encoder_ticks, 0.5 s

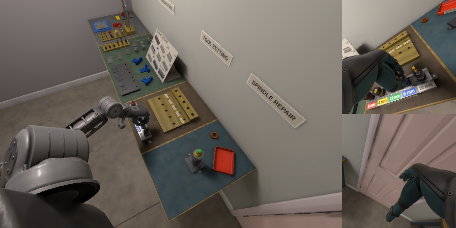R joints -1 70 49 135 85 -107 31, 344 -400 484, 0 0 -100, 100 0 0, 96, tips 15 -12 123, 21 106 124, 4 106 125, -13 107 122. L joints -50 17 44 127 50 -56 -16, 247 508 80, -1 1 -100, -99 -14 1, 18, tips 16 -29 124, 25 -62 126, 7 -62 125, -10 -43 56. Torso joints 689. Base. Head 63 56. Camera 192 63 782, 25 50 -83, 89 -45 0
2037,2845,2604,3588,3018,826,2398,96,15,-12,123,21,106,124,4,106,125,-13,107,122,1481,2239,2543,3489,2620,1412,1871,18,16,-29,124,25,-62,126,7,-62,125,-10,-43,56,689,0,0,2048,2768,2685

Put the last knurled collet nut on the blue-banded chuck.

2037,2845,2604,3588,3018,826,2398,96,15,-12,123,21,106,124,4,106,125,-13,107,122,1486,2235,2528,3469,2613,1430,1859,3,18,-46,120,22,-51,123,6,-57,123,-10,-42,56,689,0,0,2048,2767,2684
